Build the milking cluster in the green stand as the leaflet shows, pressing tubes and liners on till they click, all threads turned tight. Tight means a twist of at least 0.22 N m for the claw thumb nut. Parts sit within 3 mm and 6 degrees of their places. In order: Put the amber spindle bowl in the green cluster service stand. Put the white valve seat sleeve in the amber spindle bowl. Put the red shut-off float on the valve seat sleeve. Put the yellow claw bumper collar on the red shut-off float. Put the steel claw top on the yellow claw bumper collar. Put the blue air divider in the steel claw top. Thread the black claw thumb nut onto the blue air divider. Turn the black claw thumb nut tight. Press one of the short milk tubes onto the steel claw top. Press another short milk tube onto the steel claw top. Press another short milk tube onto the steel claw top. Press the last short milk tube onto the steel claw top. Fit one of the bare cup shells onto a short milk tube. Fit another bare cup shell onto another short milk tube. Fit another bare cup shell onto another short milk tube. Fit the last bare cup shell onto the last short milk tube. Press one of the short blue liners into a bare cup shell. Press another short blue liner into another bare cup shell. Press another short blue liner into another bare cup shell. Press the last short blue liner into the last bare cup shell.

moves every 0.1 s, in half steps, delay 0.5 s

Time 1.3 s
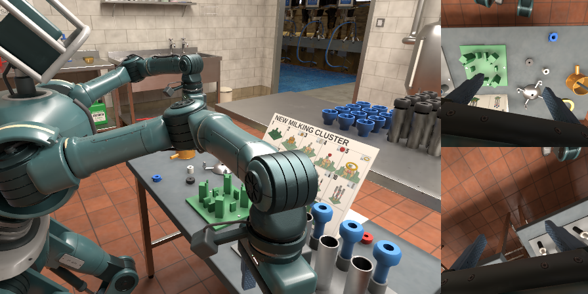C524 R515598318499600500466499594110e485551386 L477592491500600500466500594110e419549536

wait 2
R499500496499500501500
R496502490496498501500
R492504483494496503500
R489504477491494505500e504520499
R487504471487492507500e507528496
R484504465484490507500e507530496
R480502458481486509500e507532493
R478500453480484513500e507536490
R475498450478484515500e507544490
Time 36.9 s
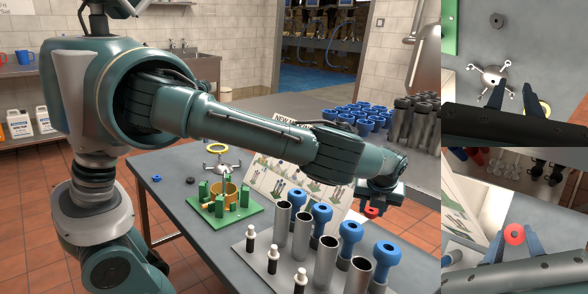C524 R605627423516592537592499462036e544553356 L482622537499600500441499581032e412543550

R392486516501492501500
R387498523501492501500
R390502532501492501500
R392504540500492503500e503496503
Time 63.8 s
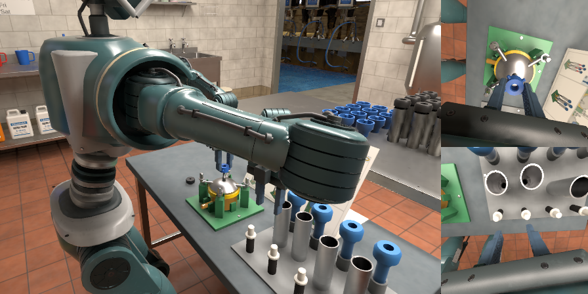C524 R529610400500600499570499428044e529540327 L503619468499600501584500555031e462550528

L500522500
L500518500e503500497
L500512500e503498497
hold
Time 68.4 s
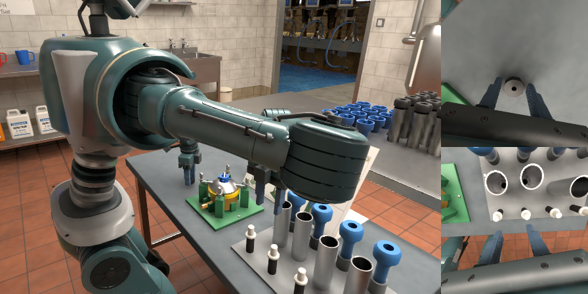C524 R529610400500600499570499428044e529540327 L470653507500600501525499597040e418561546

L522430474500486500500
L535424456500480500500
L549424444500478500500e563486491
L553432437500478500500e576488484
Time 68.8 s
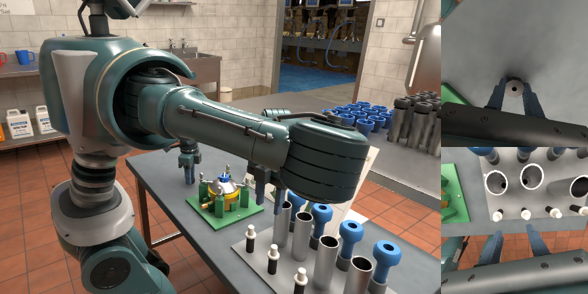C524 R529610400500600499570499428044e529540327 L470652507500600501525499597031e418561546

L556438434499480501500e580492477
L556442431499480501500e583490472
L558444430500480500500e583490466
L558446430500480500500
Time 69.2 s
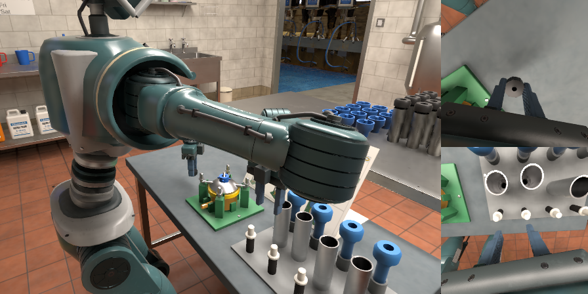C524 R529610400500600499570499428044e529540327 L475639502501600501515499599030e421558547

L559450428500478500500
L558458433500478500500
L546478446500480500500
L531496463499484499500
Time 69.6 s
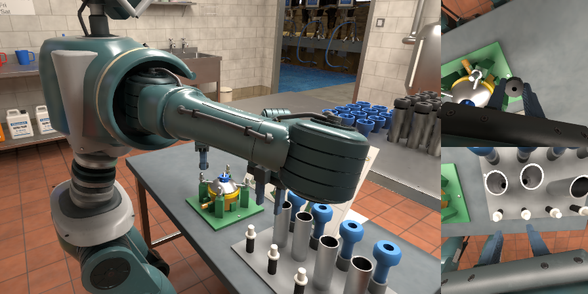C524 R529610400500600499570499428044e529540327 L488624486500600501498499600030e442555540

L515504481
hold
hold
hold
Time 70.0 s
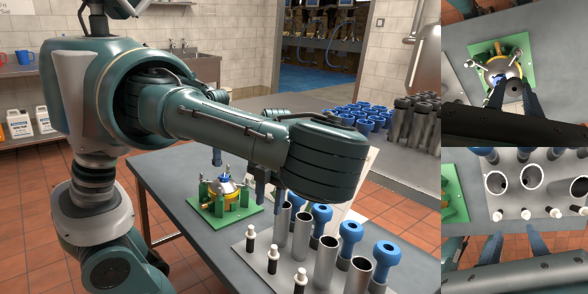C524 R529610400500600499570499428044e529540327 L500614472500600501482499598030e457554530

hold
L500512503
L500522503
L501524501
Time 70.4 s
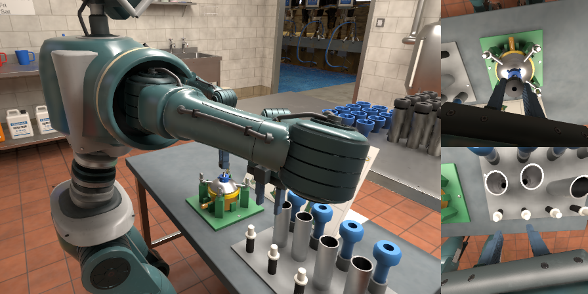C524 R529610400500600499570499428044e529540327 L503615468500600501477500597030e459555528

L501522501
L500520500
L500518500
L501512501
hold
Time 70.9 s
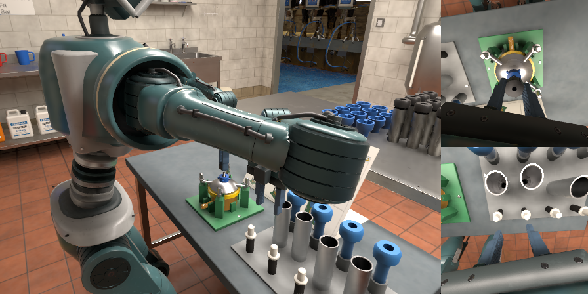C524 R529610400500600499570499428044e529540327 L503618468500600501477499597030e459557528

hold
L500504503500542500500e503486503
L500504503500586500500
L501504501500606500500
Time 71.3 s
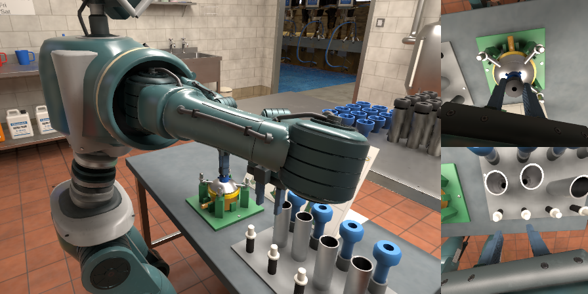C524 R529610400500600499570499428044e529540327 L503621468500600500477500597030e459559528

L501504501501608501500
L500504500501610501500
L500504500500608500500e506480500
L500504500500608500500
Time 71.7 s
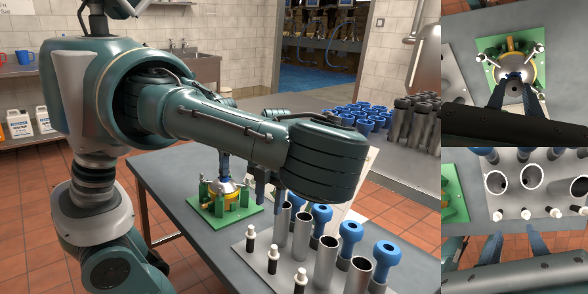C524 R529610400500600499570499428044e529540327 L503621468500600501497499600030e459556528

L500504500501610501500
L500504500501610501500
L499504501501610501500
L499504501501608501500e507484496
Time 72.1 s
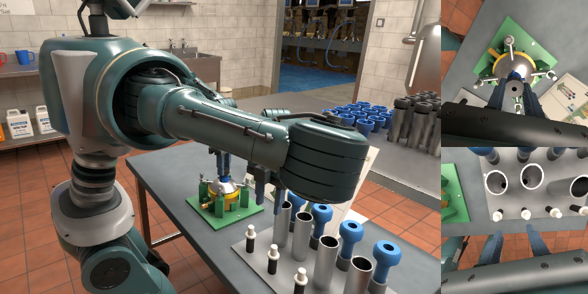C524 R529610400500600499570499428044e529540327 L503621468500600501560499580030e460554528

L497504500501608501500
L497504500501608501500
L497504500501610501500e507484496
L497504500500610500500
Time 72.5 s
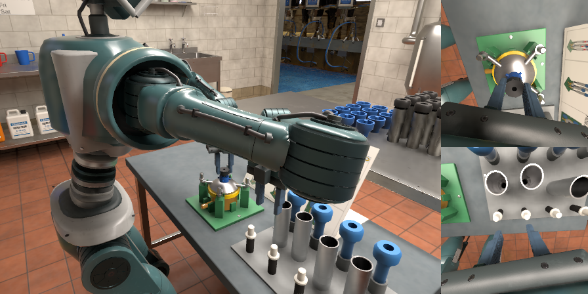C524 R529610400500600499570499428044e529540327 L503621468500600500600500504030e461550528

L497504500500610500500
L497502500503608500500
L499502501503608500500e504482499
L497502503500610500500
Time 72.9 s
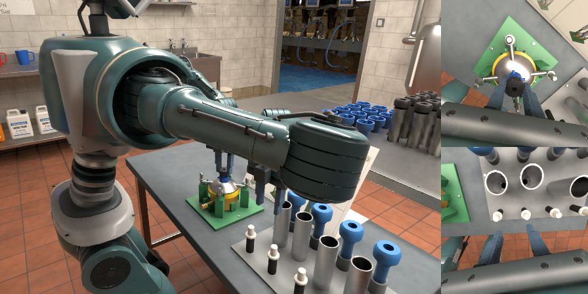C524 R529610400500600499570499428044e529540327 L503621468500600500574500433030e462546527

L497502503500606500500
L499502501501588501500
L499502501503564500500
L497502503500534500500
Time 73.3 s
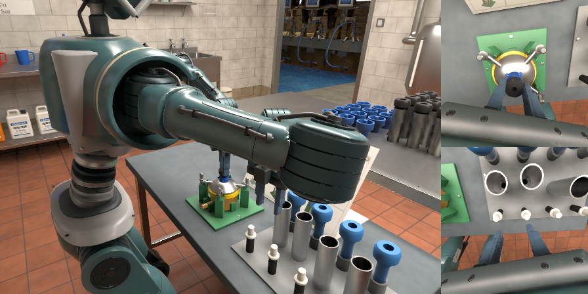C524 R529610400500600499570499428044e529540327 L503621468500600500515500401030e463545527

L497502503500514500500
hold
hold
L499500501501500501516
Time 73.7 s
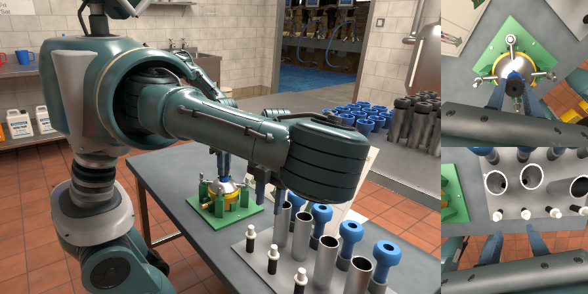C524 R529610400500600499570499428044e529540327 L503621468500600500446500416030e464542527

hold
hold
L501498501500492500500
L500498500500454500500e500498500
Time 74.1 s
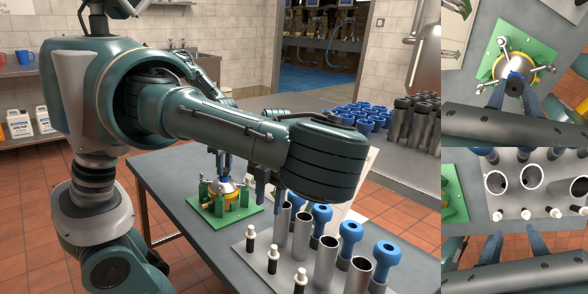C524 R529610400500600499570499428044e529540327 L503621468500600500433500426030e464542527

L500500500500414500500
L500500500501394499500
L500500500501388499500
L500500500500388500500e497506503
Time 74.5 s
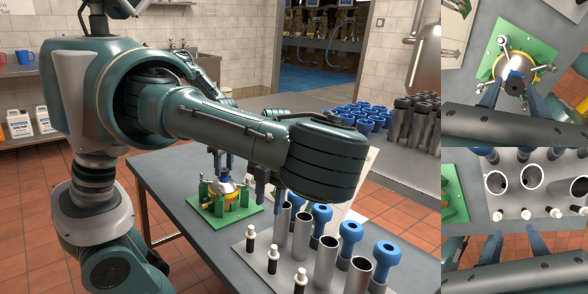C524 R529610400500600499570499428044e529540327 L503621468499600501434500425046e464542526

L500502500500388500500
L500500500500388500500
L500500500500388500500
L500500500500388500500
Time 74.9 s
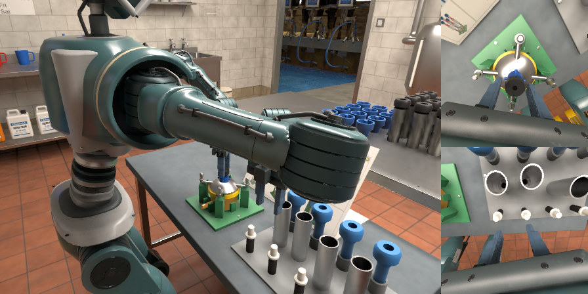C524 R529610400500600499570499428044e529540327 L503621468500600501489501401046e463544527

L500500500501388499500e497508503
L500500500500388500500
L500500500500388500500
L500500500500388500500
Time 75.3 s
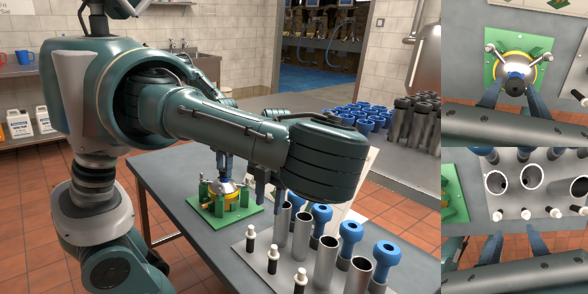C524 R529610400500600499570499428044e529540327 L503621468500600500565501424046e462546527

L500500500500388500500
L500502500500388500500e496516498
L500500500500388500500
L500500500500388500500
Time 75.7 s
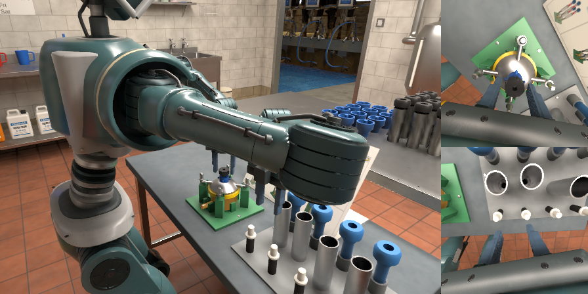C524 R529610400500600499570499428044e529541327 L503621468500600500600500495046e462549528

L500500500500388500500e494514503
L500500500500388500500
L500500500500388500500
L500500500500388500500
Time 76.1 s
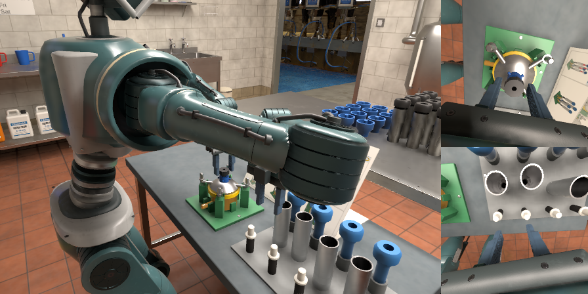C524 R529610400500600499570499428044e529541327 L503621468500600501579500561046e461552528

L500500500500388500500
L500500500500388500500e494518497
L500502500500388500500
L500500500500388500500
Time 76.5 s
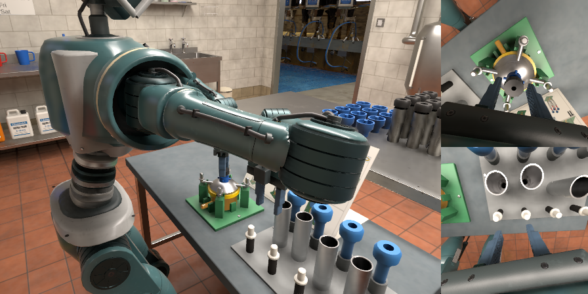C524 R529610400500600499570499428044e529540327 L503621468500600501509499600046e460555528

L500500500500392500500e494520497
L500500500500410500500
L500500500500436500460
L500502500500466500460
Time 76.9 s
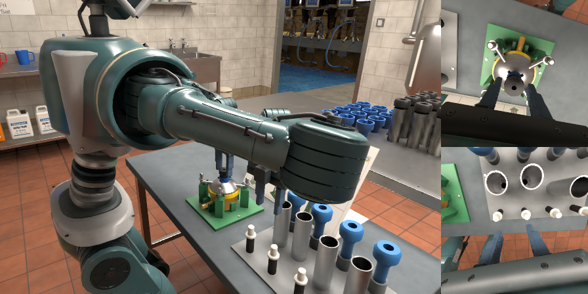C524 R529610400500600499570499428044e529540327 L503621468500600501434499575046e458560527

L500502500500488500460
L500502500500498500463
hold
hold
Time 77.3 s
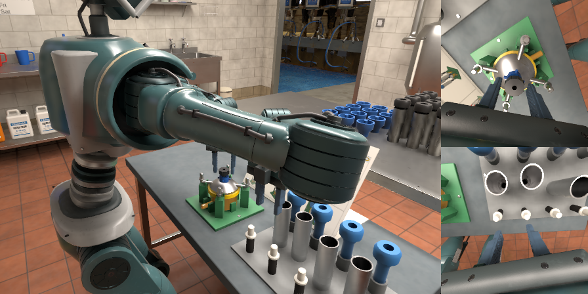C524 R529610400500600499570499428044e529541327 L503621469500600501400500510046e457564527

L499500499500508500500
L499500499500546500500
L500500500500588500500
L500502500500610500500e507472507
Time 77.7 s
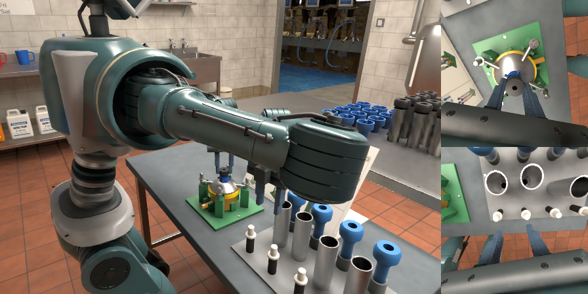C524 R529610400500600499570499428044e529540327 L503622469500600500400500494031e456566526

L500502500500612500500
L499502499500612500500
L497502500500614500500
L497502500500614500500e507478502
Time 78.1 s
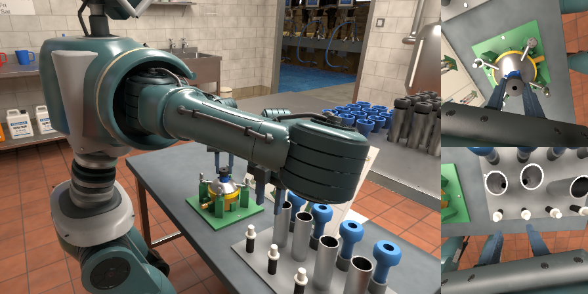C524 R529610400500600499570499428044e529540327 L503622468500600501401500516030e457564527

L499502501500614500500
L499502501501612501500
L499502501501614501500
L499502501501614501500e506476503
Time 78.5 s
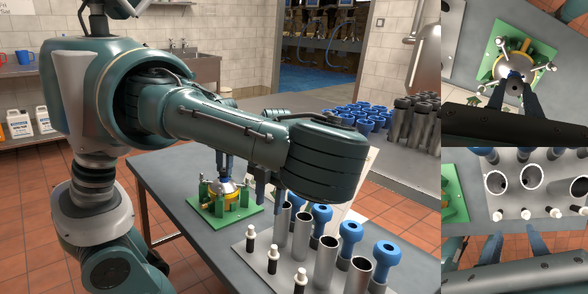C524 R529610400500600499570499428044e529540327 L503622468500600501436499577030e458560527

L497502503500612500500
L497502503501612501500
L497502503501612501500
L500502503501614501500e506478500
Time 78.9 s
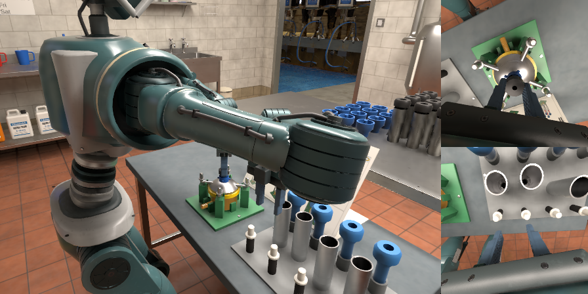C524 R529610400500600499570499428044e529540327 L503622468500600501512499599030e460556528

L498502504501614501500
L498502504501612501500
L498502504501614501500
L500502503501614501500
